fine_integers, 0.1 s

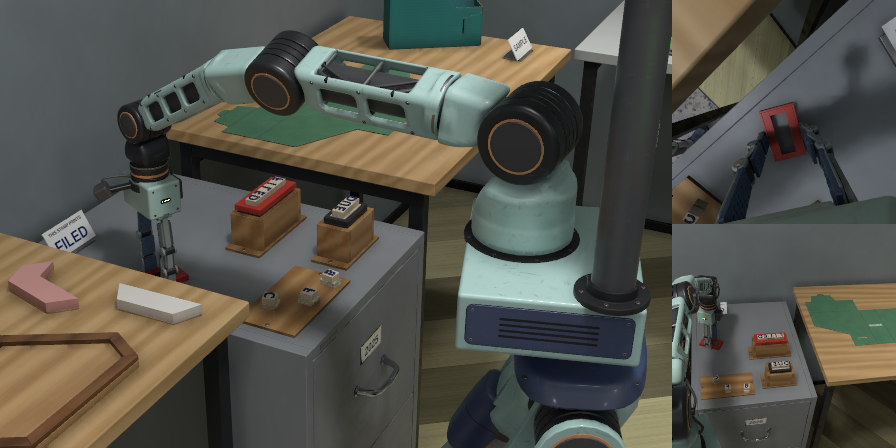R 640 -287 733, -1 0 -100, 74 -67 0, 53. Base. Camera 40 1317 1694, 16 -87 -46, -98 -18 0
63989,-28729,73318,28734,12669,-123,5308,0,0,0

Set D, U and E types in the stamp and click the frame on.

64052,-28696,73287,28710,12681,-78,4410,-18,14,0
